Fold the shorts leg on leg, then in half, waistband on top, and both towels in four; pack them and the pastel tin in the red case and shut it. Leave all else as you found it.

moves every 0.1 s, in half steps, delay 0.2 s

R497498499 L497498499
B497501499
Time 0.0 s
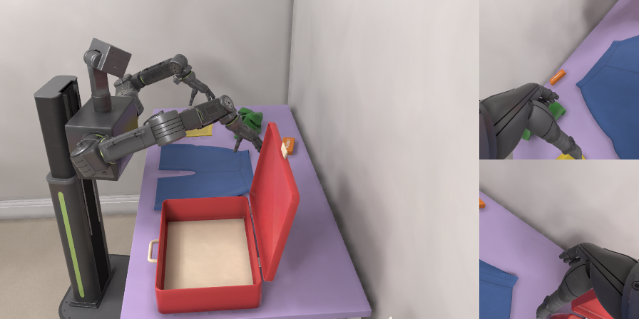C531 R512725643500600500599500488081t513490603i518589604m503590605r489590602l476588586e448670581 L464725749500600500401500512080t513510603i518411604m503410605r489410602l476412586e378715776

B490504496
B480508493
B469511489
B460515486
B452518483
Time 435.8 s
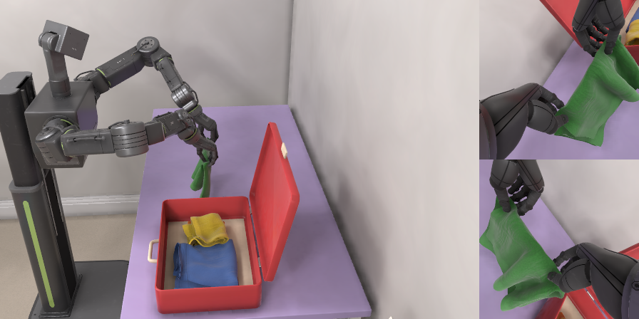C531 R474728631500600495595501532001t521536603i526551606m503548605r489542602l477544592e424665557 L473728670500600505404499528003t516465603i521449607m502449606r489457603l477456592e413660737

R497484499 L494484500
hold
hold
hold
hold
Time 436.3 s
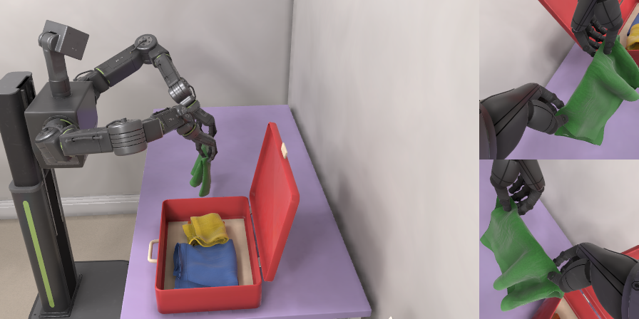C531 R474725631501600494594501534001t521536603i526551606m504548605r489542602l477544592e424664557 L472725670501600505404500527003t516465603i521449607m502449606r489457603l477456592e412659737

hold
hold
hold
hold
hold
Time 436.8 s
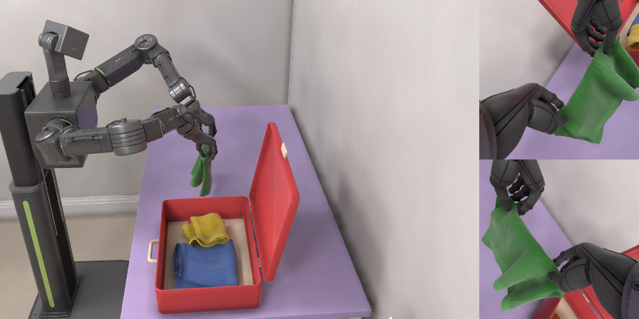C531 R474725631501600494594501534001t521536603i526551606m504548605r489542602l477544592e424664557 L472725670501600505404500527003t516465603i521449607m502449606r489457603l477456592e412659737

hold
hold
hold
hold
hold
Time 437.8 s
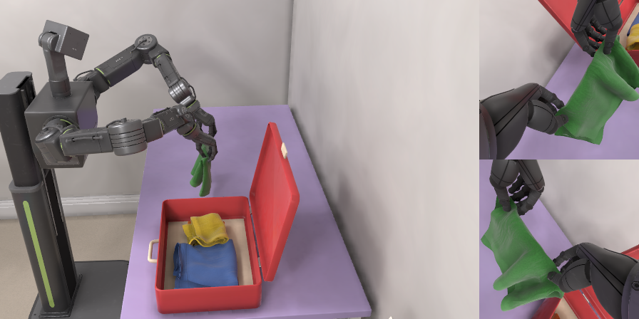C531 R474725631501600494594501534001t521536603i526551606m504548605r489542602l477544592e424664557 L472725670501600505404500527003t516465603i521449607m502449606r489457603l477456592e412659737

hold
hold
hold
hold
R494490496 L494490496
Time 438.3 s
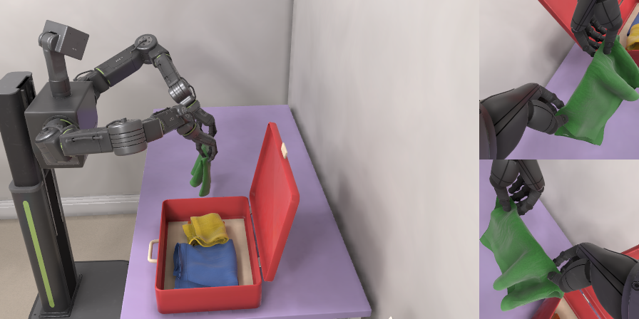C531 R474725631501600494594501534001t521536603i526551606m504548605r489542602l477544592e424664557 L472725670501600505404500527003t516465603i521449607m502449606r489457603l477456592e412659737

R490480491 L490480491
R483468485501498497500 L484466487e494478491
R479458480 L480458482
R476450477 L476450477500498500500
R475444475 L475444475
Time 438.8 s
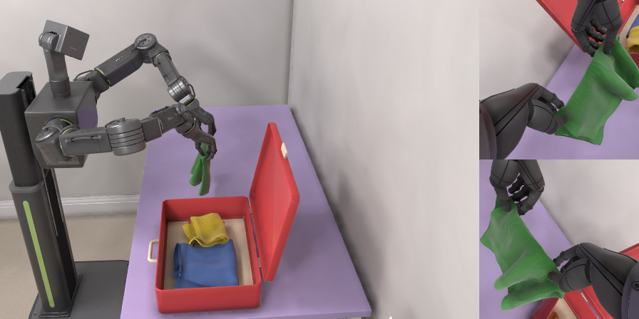C531 R473722630501600495594500534001t521536603i526551606m504548605r489542602l477544592e422662554 L471722669501600505404500527003t516465603i521449607m502449606r489457603l477456592e411656737

R473442474e470476473 L474440474
R473440474e469478471 L474440474
R473444474e470478473 L475442475
R476448477502498499500e473484476 L476446477
R479456480e477486479 L480456482
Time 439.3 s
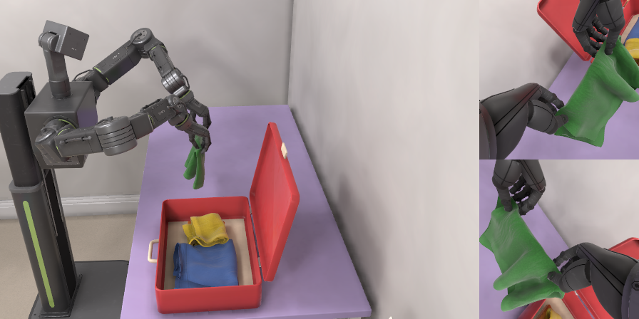C531 R468710625502600495594500535001t521536603i526551606m504548605r489542602l477544592e416658548 L466711664501600505404500527003t516465603i521449607m502449606r489457603l477456592e409650734

R483464485 L483464485
R487478490 L490478491
L494488496
hold
L497498499499500498500
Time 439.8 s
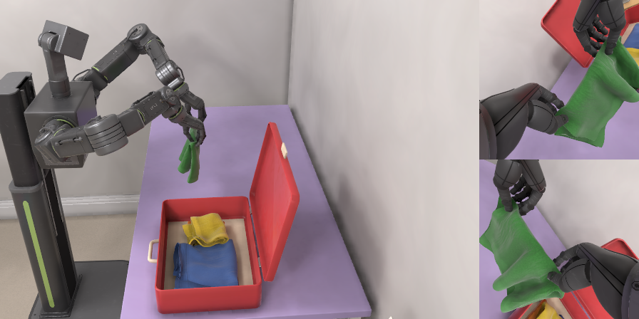C531 R465703621503600496594499535001t522536603i526551606m504548605r489542602l477544592e412656545 L463703660501600505404500527003t516465603i521449607m502449606r489457603l477456592e408647733

R498498501
hold
hold
hold
B500496500
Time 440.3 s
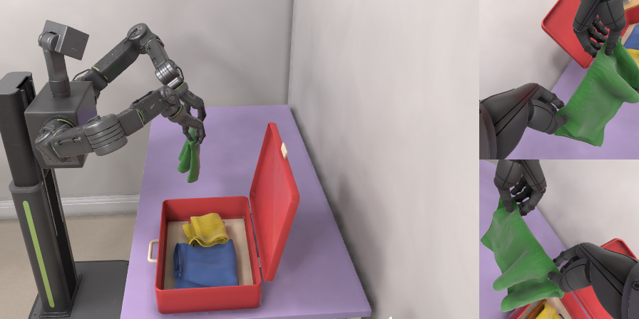C531 R465703621502600496594499535001t521536603i526551606m504548605r489542602l477544592e412656545 L463703660502600505404500527003t516465603i521449607m502449606r489457603l477456592e408647733

B500489500
L497498499 B500480500
B500471499
B500462499
B500454499
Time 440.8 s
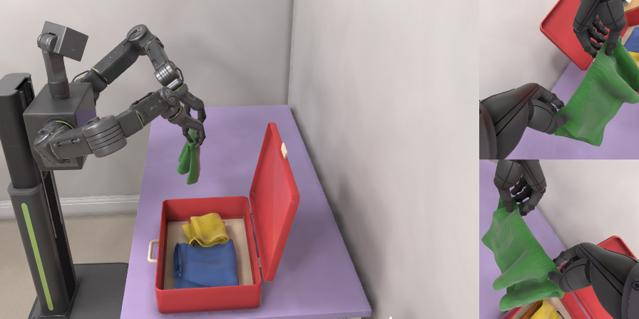C531 R465703614502600495594499535001t521536603i526551606m504548605r489542602l477544592e412656537 L463703653502600504404500527003t516465603i521449607m502449606r489457603l477456592e408647725

B500447499
B500442499
B500438499
B500435499
B500433499
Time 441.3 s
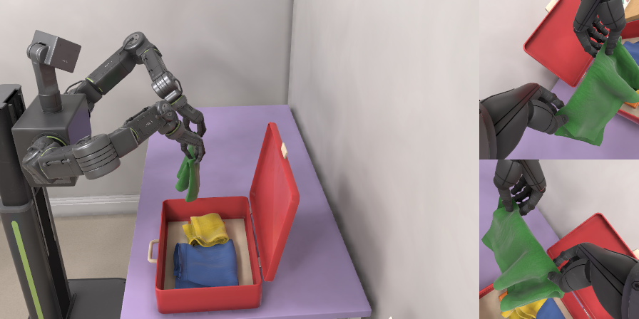C531 R466703585502600496594499535001t521536603i526551606m504548605r489542602l477544592e413656508 L465703624502600505404500527003t516465603i521449607m502449606r489457603l477456592e410647696

B500432499
R497498499 B500433499
B501435499
B501438499
B500443499
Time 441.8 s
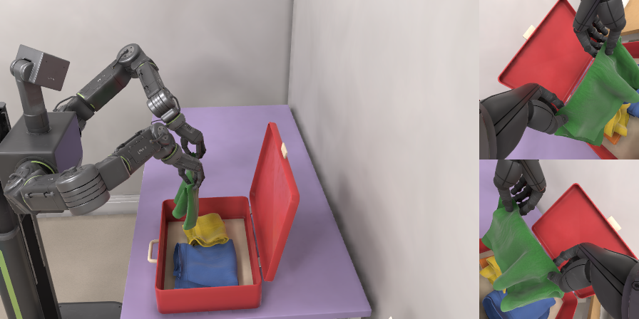C531 R467703548502600496594499535001t521536603i526551606m504548605r489542602l477544592e414656472 L466703587502600505404500527003t516465603i521449607m502449606r489457603l477456592e411647660

B500449499
L495498504500500500500 B500455499
B500463499
B500471500
B500480500
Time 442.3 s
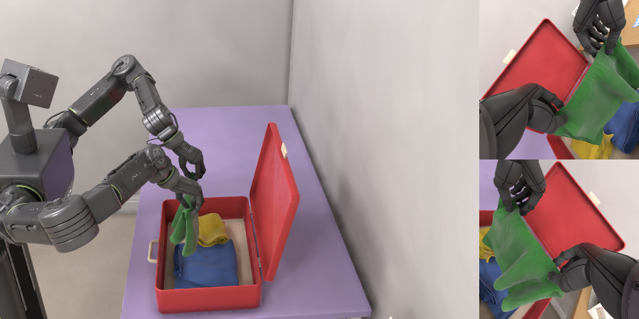C531 R468703521502600496594499534001t521536603i526551606m504548605r489542602l477544592e415656446 L467703560502600505404500528003t516465603i521449607m502449606r489457603l477456592e413647634

B500489500
L498498505
hold
hold
hold
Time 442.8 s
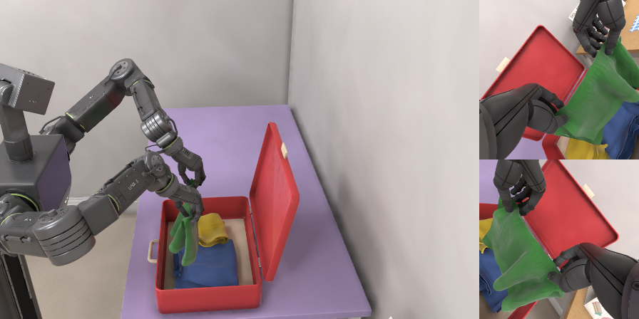C531 R469703516502600496594499534001t521536603i526551606m504548605r489542602l477544592e415656440 L467703555502600505404500528003t516465603i521449607m502449606r489457603l477456592e413647628

hold
hold
hold
hold
hold
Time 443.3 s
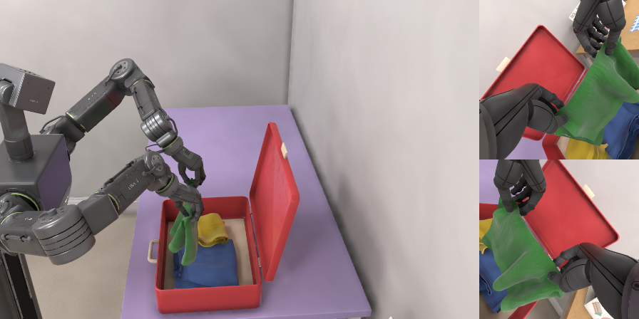C531 R469703516502600496594499534001t521536603i526551606m504548605r489542602l477544592e415656440 L468703555502600505404500528003t516465603i521449607m502449606r489457603l477456592e413647628

hold
hold
hold
hold
hold
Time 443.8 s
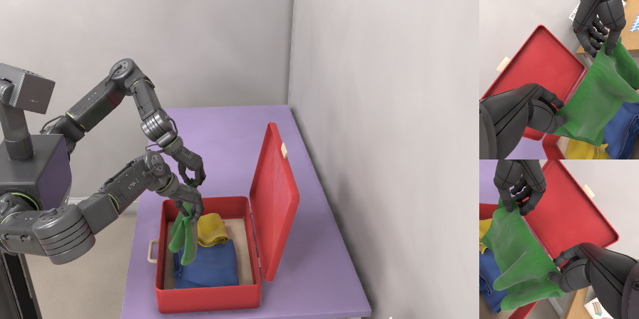C531 R469703516502600496594499534001t521536603i526551606m504548605r489542602l477544592e415656440 L468703555502600505404500528003t516465603i521449607m502449606r489457603l477456592e413647628

hold
hold
hold
hold
hold
hold
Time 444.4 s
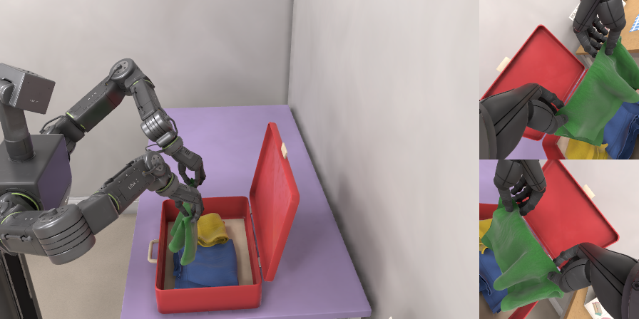C531 R469703516502600496594499534001t521536603i526551606m504548605r489542602l477544592e415656440 L468703555502600505404500528003t516465603i521449607m502449606r489457603l477456592e413647628

hold
hold
R497504499 L497504499
R497510499 L496510500
R497518499 L495518498
R499522498 L495522498
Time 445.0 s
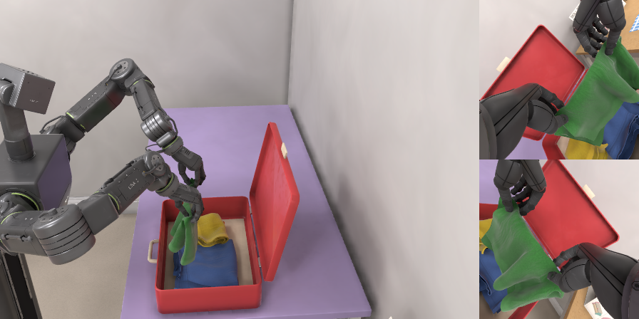C531 R469703516502600496594499534001t521536603i526551606m504548605r489542602l477544592e415656440 L467703555502600505404500528003t516465603i521449607m502449606r489457603l477456592e413647628

R499526496503498501500 L495528498500498500500
R499530496 L495530498498498501500
R499534496 L497534497
R499536496 L497536497498498501500
R499540498503498501500 L497540499
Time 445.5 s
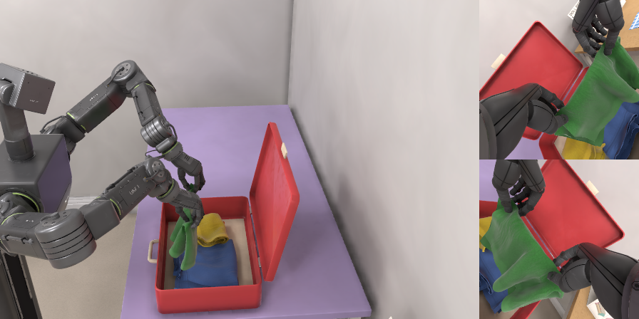C531 R469708515502600497594500535001t521536603i526551606m504548605r489542602l477544592e416659439 L467708554501600504404500527003t516465603i521449607m502449606r489457603l477456592e415649627

R499544498 L496544500
R499546498503498501500 L496546500500498500500e514516492
R499548498 L496548500e514516492
R499550498501498502500 L497550499499498503500e516518492
R499552498500498504500 L497552499
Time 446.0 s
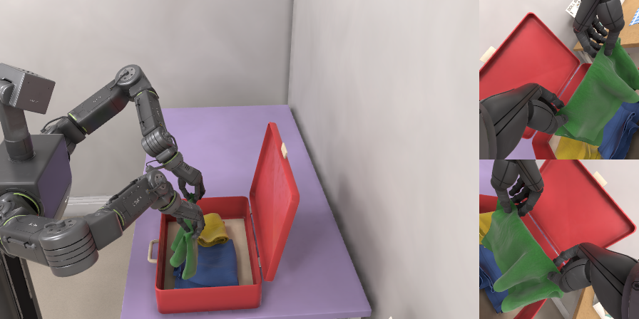C531 R469717515501600498593500536001t522536603i526551606m504548605r489542602l477544592e417664438 L467717554501600504403500526003t516465603i521449607m502449606r489457603l477456592e417653627

R500554500498498505500e514516507 L500556500500498504500
R503556501498500505500 L503556501502500506500
R509554501498500505500 L509554501502500506500
R516554502 L516554502502500506500
R522550502499500503500 L522552502
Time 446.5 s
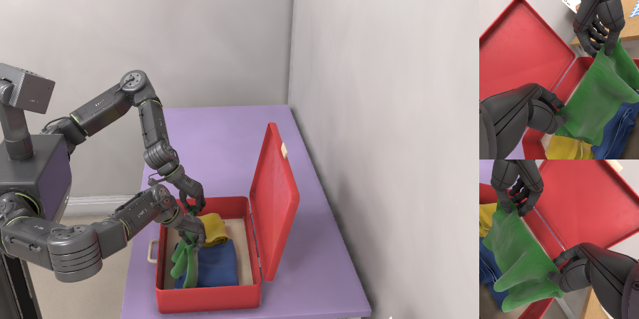C531 R470728515498600497593503536001t522536603i526551606m504548605r489542602l477544592e420668439 L467728553498600504403497525003t515465603i521449607m502449606r489457603l477456592e421658625

R529550502 L527550502
R531546503 L531546503m502511495
R533544502l500499500 L536544503e518528484
R535540501 L536542503
R537538501 L536538503499500498500t501473485
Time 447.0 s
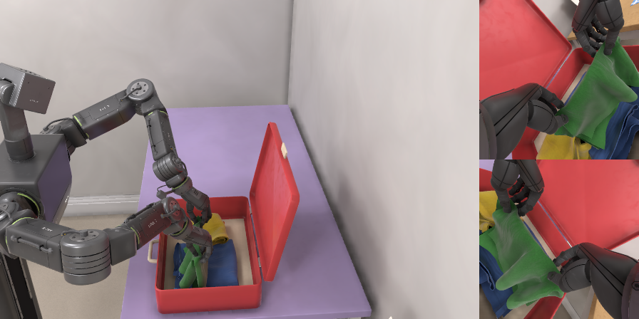C531 R475739515496600497593505536001t522536603i526551606m504547605r489542602l477544592e424673442 L472739554496600505403495525003t516465603i521449607m503449606r489457603l477456592e425664622

R537536501e516516519 L536536503
R535536501501500497500 L536534503
R533532502 L535534501499500496500
R533530502 L533532502
R530528501501498497500 L531528503499500496500
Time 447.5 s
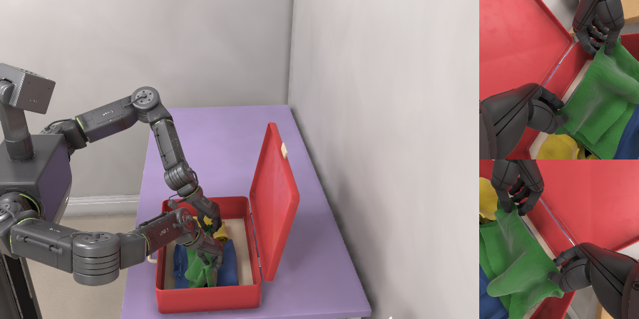C531 R483747515496600497593505536001t522536603i526551606m504547605r489542602l477543592e427677446 L480747554496600504403495525003t516465603i521449607m504449606r489457603l477456592e428670619

R529526502500498496500 L529526502499500496500
R526526500502500495500 L527524502500500496500
R524524501502500495500 L522524502500500496500
R520520501 L520520503500500496500m500512495
R518518502500500496500 L518518502499500496500e506514489
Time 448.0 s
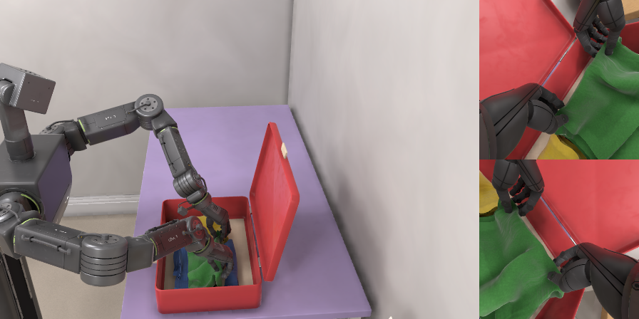C531 R489753516498600498593502537001t522536603i526551606m504547605r489542602l477543592e429681449 L487753554498600504403497525003t516465603i521449607m504449606r489457603l477456592e430675617

R515514500 L516516502499500496500
R513514501 L513512501r500501500
R509508501501500497500 L509508501
hold
hold
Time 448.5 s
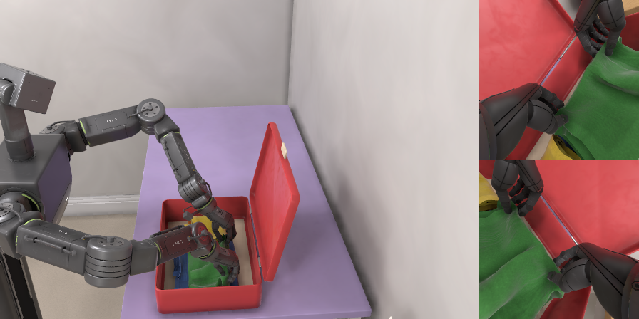C531 R493756516500600498593501536001t522536603i526551606m504547605r489542602l477543592e430684451 L491756554500600504403499525003t516465603i521449607m503449606r489458603l477456592e431677616

hold
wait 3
L497500503
hold
hold
hold
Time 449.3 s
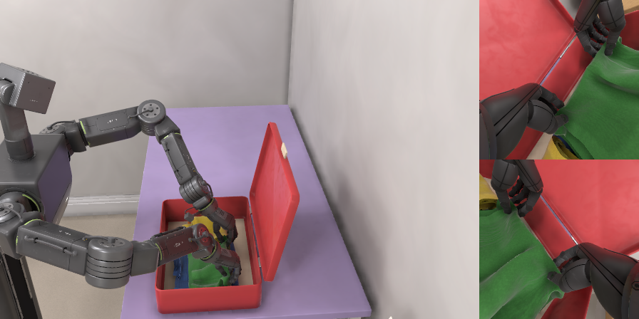C531 R494757516501600499593500536001t522536603i526551606m504547605r489542602l477543592e430684451 L491757555501600504403500525003t516465603i521449607m503449606r489458603l477456592e431677616

hold
R499508498 L500508500499500498500
R499518498501500497500 L502516499499500496500
R501526497500500496500 L504522499498500494500
R502526499502500495500 L504522500498502494500
R502520499 L501520502
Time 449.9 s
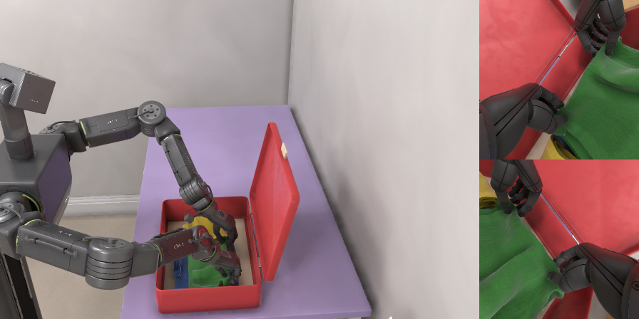C531 R494759516502600499593499536001t522536603i526551606m504548605r489542602l477543592e431686451 L492759555502600503403501525003t516465603i521449607m503449606r489458603l477456592e431679616

R500514500 L498516501499500496500
R498508501
L498504501
hold
R497500499 L498500501
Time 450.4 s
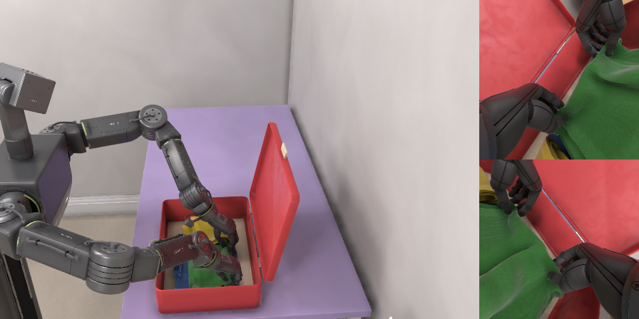C531 R494762516503600500593497536001t522536603i526551606m504548605r489542602l477543592e431688451 L492762555504600502403504525003t516465603i521449607m503449606r489458603l477456592e432682616

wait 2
R502498499500498496500 L500500500502500499500
R506498500500498494500t495521489i491483493m500493496r500501500l500502500 L504500500501500497500t500478489i496519492m501510495r500499500l500499500
R507500502502500493500t493505498i492492497m500500499r500508500l500507500 L506500500500500496500t498494497i497508496m501503497r500493500l499493500
R506500500502500493500t492495502i494497499m500502500r500507500l500506500 L507500502500500494500t497504501i497503498m501501499l500493500
R506498500502500493500t493486502i498503499m500508500r501507499l500511500e501500502 L507498502500500494500t497513502i497497499m500495499r501492499l500491500
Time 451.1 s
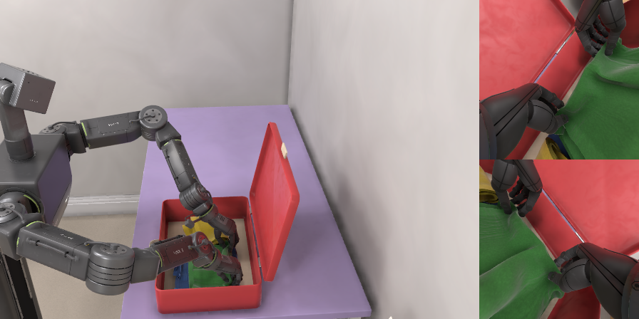C531 R495762516506600500593495537001t519536603i520552606m503548605r489544602l477546592e431689451 L493762554505600502403505525004t516465603i521448607m503449606r489456603l477454592e432682615

R508496499502500493500t493491501i498499499m500503500r500504500l500505500 L508496503499500492500t497509502i498501499m500499499r500495500l500495500
R506496500502500495500t494488500i499505499m501507500r500508500l500506500 L507496502t497513500i498495499m500494499r500492500l500493500
R506496500502500495500t498491500i499507500m500507500r500509500l500508500 L507496502498500494500t499509500i499493500m500494500r500491500l500492500
R507494502502500495500t501495500i500506500m500506500 L507492502498500494500t500505500i500494500
R509490501502500495500r500504500 L507488502497500493500
